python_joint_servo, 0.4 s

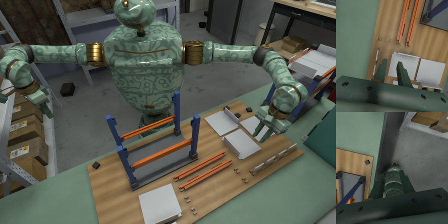R joints 140 76 -114 116 -118 126 29, 393 -380 294, 0 0 -100, -55 -83 0, 36. L joints 112 86 -101 93 -107 100 -85, 441 494 200, 13 -24 -96, -88 -48 1, 25. Torso joints 302. Base. Camera 895 170 813, -70 -6 -71, -4 100 -5
right.servo_j([2.450, 1.324, -1.987, 2.022, -2.062, 2.195, 0.502])
right.gripper.move(0.036)
left.servo_j([1.952, 1.499, -1.757, 1.622, -1.862, 1.753, -1.492])
left.gripper.move(0.025)
torso.move(0.302)
base.move(0.000, 0.000, 0.000)

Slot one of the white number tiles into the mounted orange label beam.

left.servo_j([1.722, 1.419, -1.827, 1.235, -1.575, 1.470, -1.774])
